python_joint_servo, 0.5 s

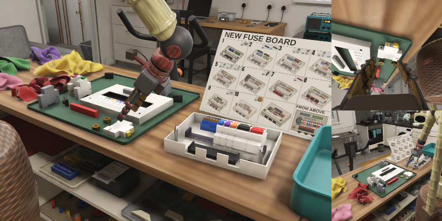R joints 24 20 30 94 31 66 14, 488 -65 85, -17 59 -79, -87 -47 -16, 58. Torso joints 244. Base. Camera 24 -811 480, 58 70 -42, 77 -63 0
arm.servo_j([0.425, 0.348, 0.521, 1.646, 0.533, 1.147, 0.246])
arm.gripper.move(0.058)
torso.move(0.244)
base.move(0.000, 0.000, 0.000)

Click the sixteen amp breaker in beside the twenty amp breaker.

arm.servo_j([0.477, 0.434, 0.498, 1.601, 0.567, 1.270, 0.447])
